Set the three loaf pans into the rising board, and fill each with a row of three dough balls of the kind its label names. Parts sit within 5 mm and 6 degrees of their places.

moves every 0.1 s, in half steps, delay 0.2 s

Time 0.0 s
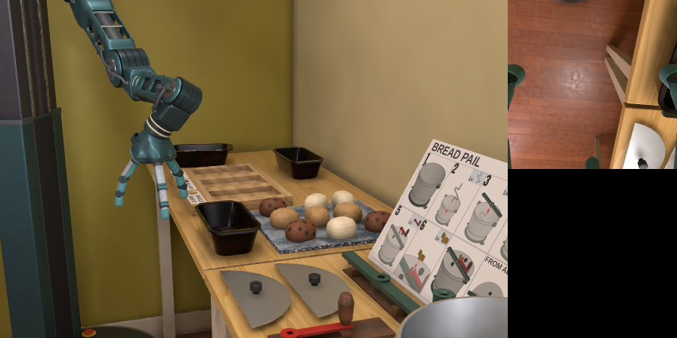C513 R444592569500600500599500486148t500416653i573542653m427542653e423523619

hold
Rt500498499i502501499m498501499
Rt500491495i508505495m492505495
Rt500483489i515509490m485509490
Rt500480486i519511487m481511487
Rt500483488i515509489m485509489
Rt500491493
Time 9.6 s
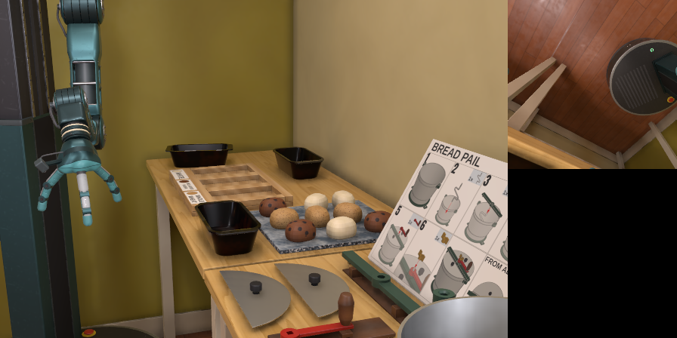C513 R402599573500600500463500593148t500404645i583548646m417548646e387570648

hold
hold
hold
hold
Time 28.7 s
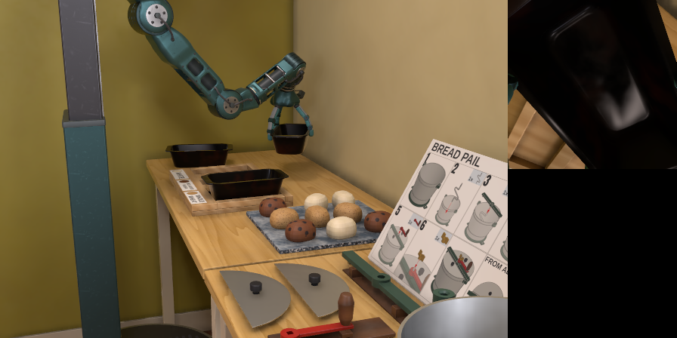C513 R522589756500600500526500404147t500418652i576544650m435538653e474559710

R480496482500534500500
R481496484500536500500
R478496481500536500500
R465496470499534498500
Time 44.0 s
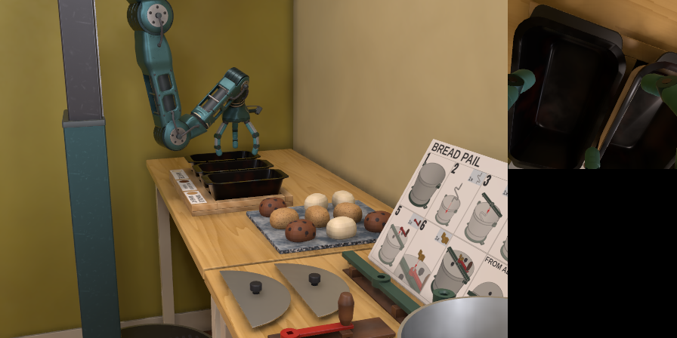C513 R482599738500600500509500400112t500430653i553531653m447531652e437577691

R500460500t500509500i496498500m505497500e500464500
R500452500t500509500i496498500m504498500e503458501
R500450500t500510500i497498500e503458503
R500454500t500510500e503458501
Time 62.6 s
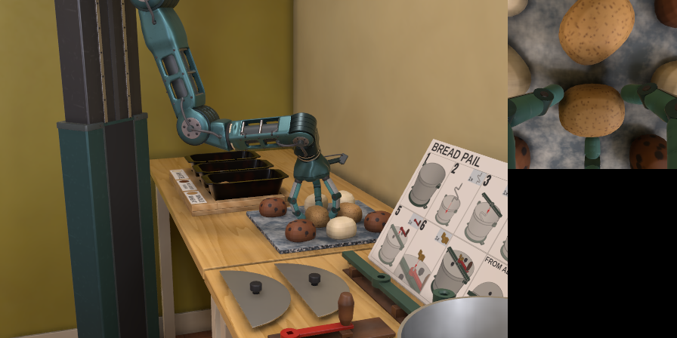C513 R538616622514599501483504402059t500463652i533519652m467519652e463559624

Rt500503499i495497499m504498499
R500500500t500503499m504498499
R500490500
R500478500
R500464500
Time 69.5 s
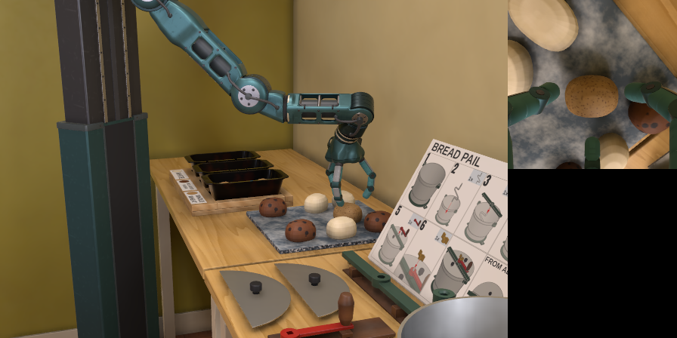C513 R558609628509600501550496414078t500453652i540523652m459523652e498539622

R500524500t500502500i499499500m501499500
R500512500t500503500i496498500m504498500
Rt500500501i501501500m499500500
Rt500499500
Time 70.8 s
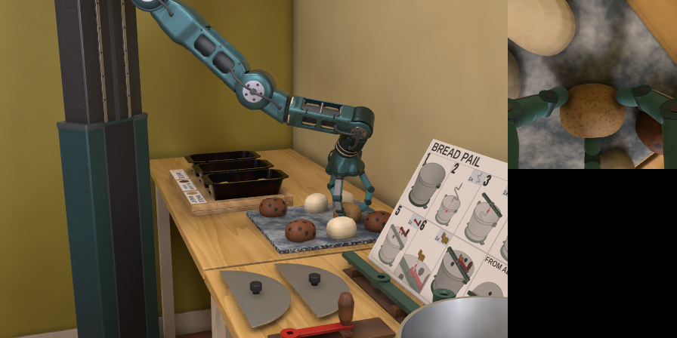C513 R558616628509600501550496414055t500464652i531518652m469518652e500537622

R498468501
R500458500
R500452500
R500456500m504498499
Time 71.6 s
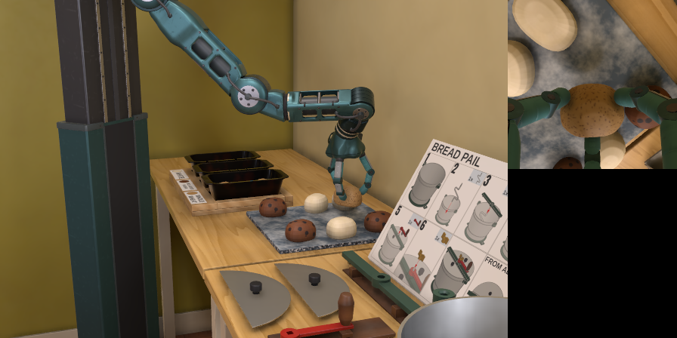C513 R558604628509600501550496414054t500465652i530517652m470517652e497540623

R501498502
R501490502500504494500
R498482501501510487500t500502500
R494472502503520486500
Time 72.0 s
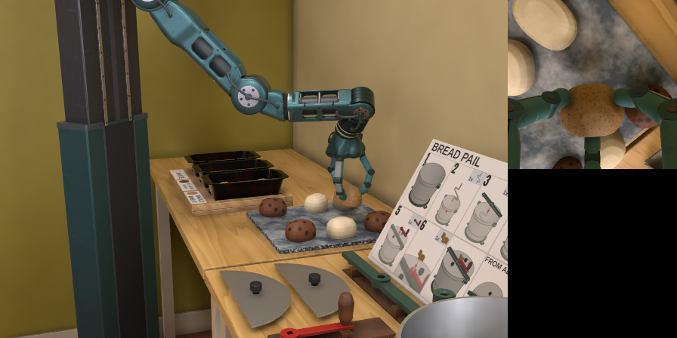C513 R558603628509600501550496413053t500465652i530517652m470517652e496541623

R491464505504528492500
R488464513504532500500m504498499
R482470522507534506500i497498499
R478476527505536509500t500503499
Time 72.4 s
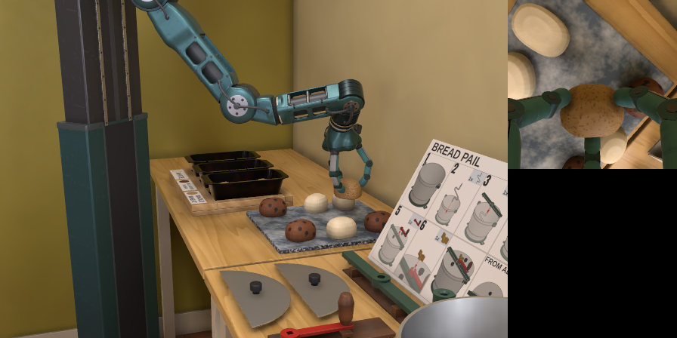C513 R557597629517599500534494406052t500466652i530517652m470517652e488547623

R474482529503536509500
R471488530503534507500
R469492531503534507500
R469496531504536505500
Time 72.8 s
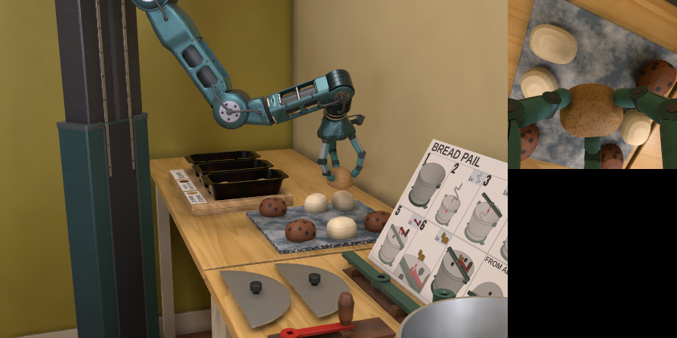C513 R552592635511599500509499400051t500466652i529517652m471517652e483551626

R467498532503536501500
R456500542500528500500
R442498551500518500500
R431500560498510501500
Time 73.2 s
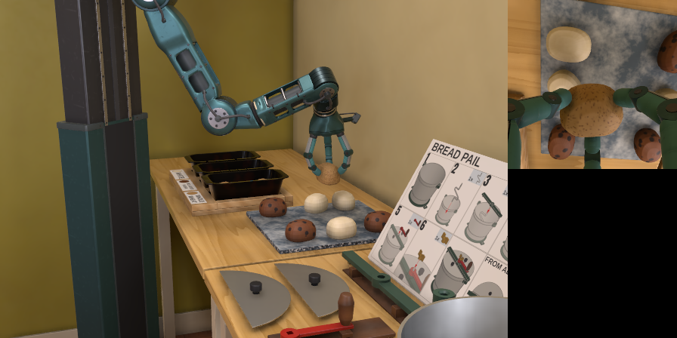C513 R543592644508600499481501402051t500466652i529517652m471517652e473556630

R422500565
R416500566498500501500
R416498561
R414500560499500503500
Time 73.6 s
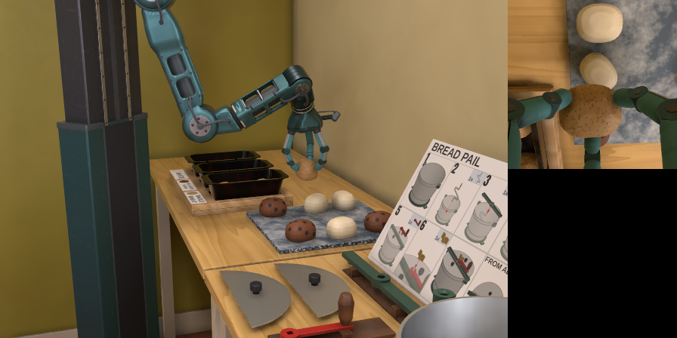C513 R529592656508600497476500403051t500466652i529517652m471517652e458561634

R412500556499500503500
R409500553498500501500
R407502549498498501500
R408514545
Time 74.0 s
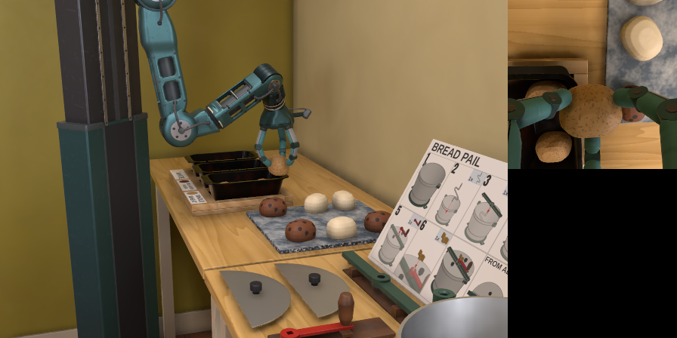C513 R508592670508600496476498403050t500467652i529517652m471517652e444563634

R416530538499500503500
R444552523
R476570511
R494562502
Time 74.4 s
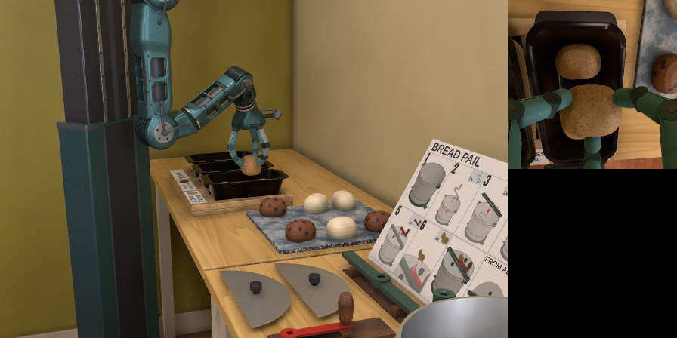C513 R492596678507600494477496403050t500467652i529517652m471517652e433563627

R498544501
R500530500
R500524500
R500514500t500501500i499499500m501499500
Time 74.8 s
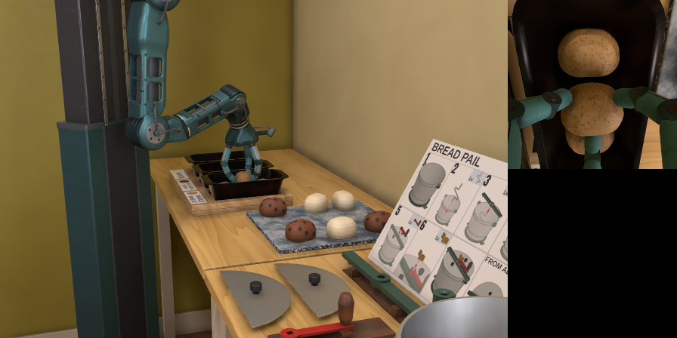C513 R490608679507600494477496403050t500467652i529517652m471517652e431562625

Rt500498500i501501500m499501500
Rt500497501i503502501m497502501
Rt500497500
Rm496502500
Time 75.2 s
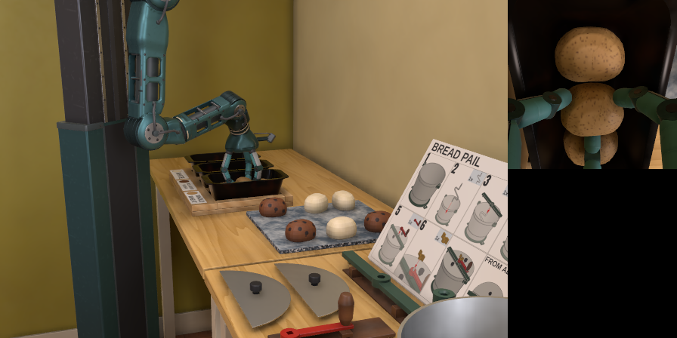C513 R490611679507600495477496403051t500465652i529517652m471517652e430562625

Rt500499500m496502500
hold
Rm497502501
Rm497502501
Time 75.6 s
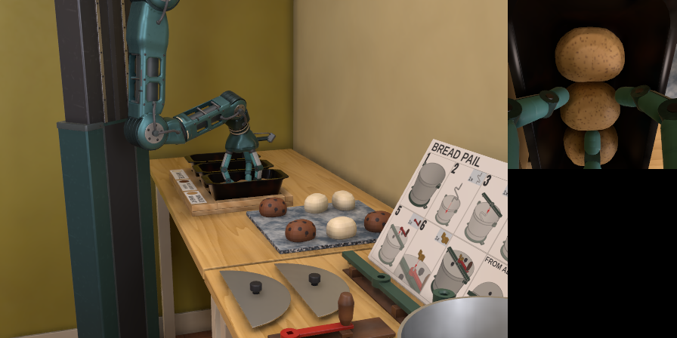C513 R490611679507600495477496403056t500463652i531518653m469518652e430562625

hold
R499498498t500499500i502501500m496502501
R500480500
R501462497t500497500i503502500m495503500
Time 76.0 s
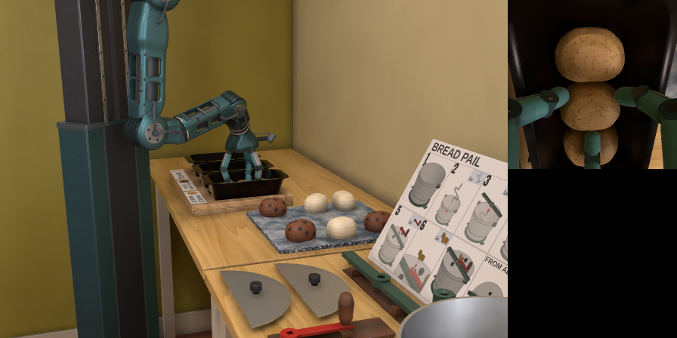C513 R490611679507600495477496403057t500463652i531518653m468519652e430562625

R515448490502508499500t500492500i507504500m493504500
R532444477500516500500t500497500i503501500m499500500
R550460462499524498500t500494500i506503500m497502500
R559482452499532498500t500496500m498501500
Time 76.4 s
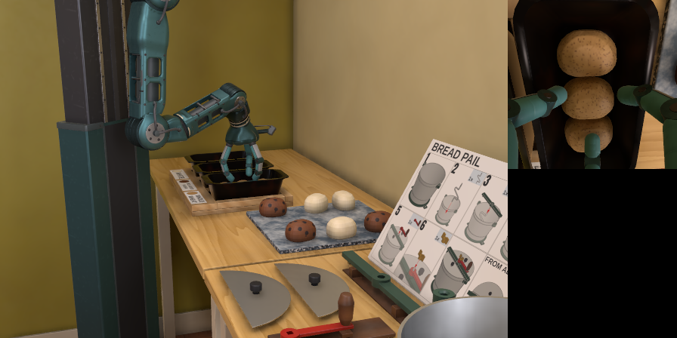C513 R493600676507600495471497404070t500457652i536521653m461522653e432563627

R558496449500536500500t500496500i504502500
R553498446500538500500
R549500443499538498500
R546500440499538496500
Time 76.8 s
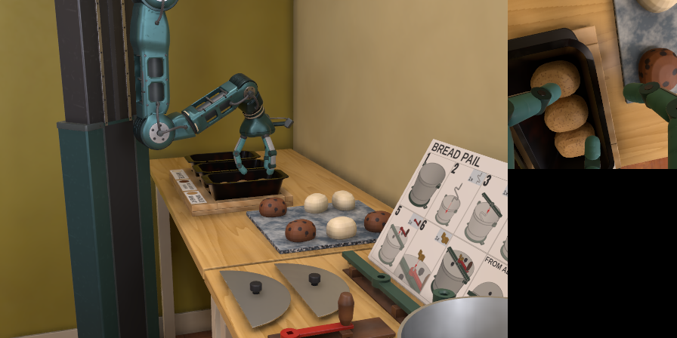C513 R504598667506600494451497413076t500453652i540523653m460523653e436563630

R543500439499536496500
R540500436497536499500
R537500433497538499500
R534500432499538496500
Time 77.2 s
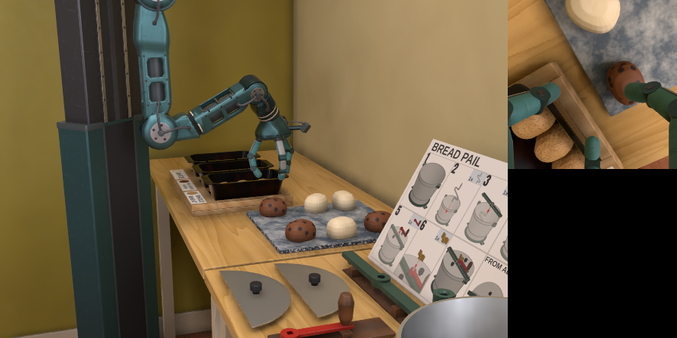C513 R514598653505600492429498430077t500453652i540523653m460523653e439563631

R531500429499536496500
R528500426497536497500
R526500426497536497500
R523500423499538496500
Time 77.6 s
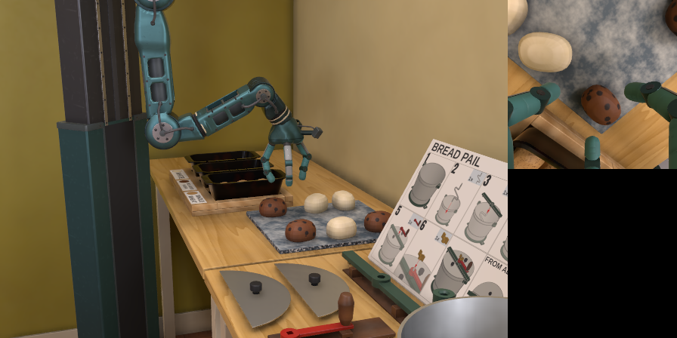C513 R521598638504599490412499453077t500453652i540523653m460523653e442563632

R518500423499538496500
R514500422497536497500
R509498420497536497500
R506500419497536497500
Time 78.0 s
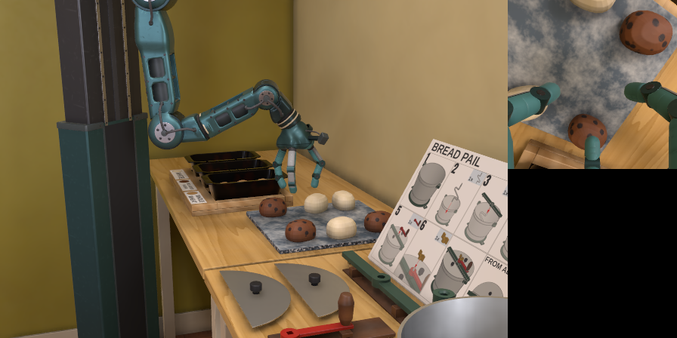C513 R525598621503599489402501479077t500453652i540523653m460523653e445563631

R501506416497536497500
R496512414497534497500
R492522433499524496500
R492530456499514498500
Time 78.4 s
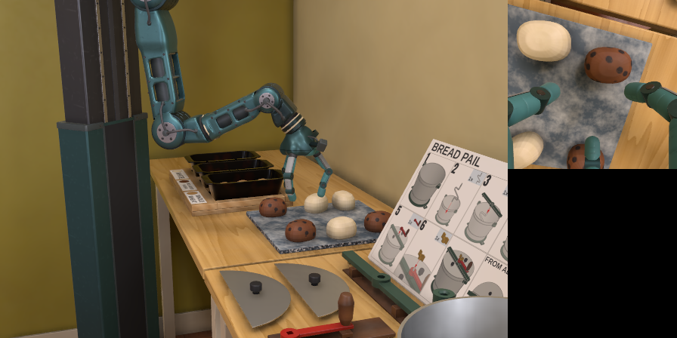C513 R526599603502599487400503507077t500453652i540523653m460523653e447563629

R495522481498506501500
hold
hold
R501500502499500498500
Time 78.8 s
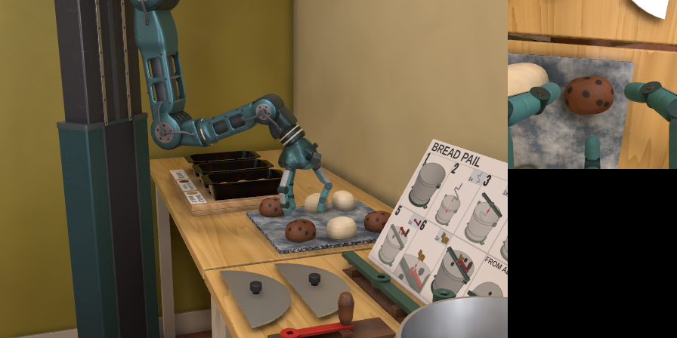C513 R525604595501599486401503516077t500453652i540523653m460523653e447563629

R500500500
R500506500500496500500
R503520501500488500500
R503536503500486500500
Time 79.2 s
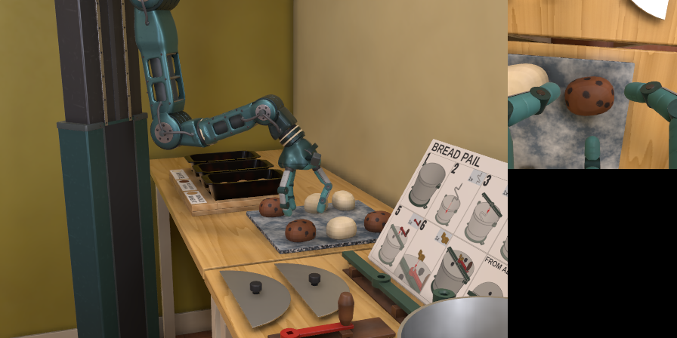C513 R525604595502599486401504515077t500453652i540523653m460523653e446563629

R503546501500490500500
R500544500t500502500i497498500m503498500
R500534500t500503500i496498499m504497499
R500520500t500502500i498499500m503498500
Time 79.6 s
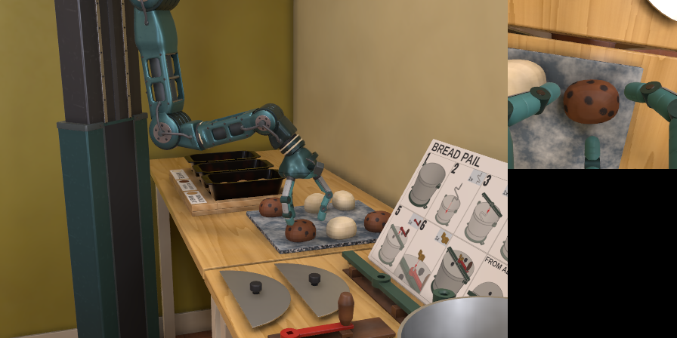C513 R525612595503599486400504508077t500453652i540523653m460523653e445563629

Ri501500500m499501500
R498502501t500499500
Rt500503500i498499500m503498500
Rt500508500i492496500m509495500
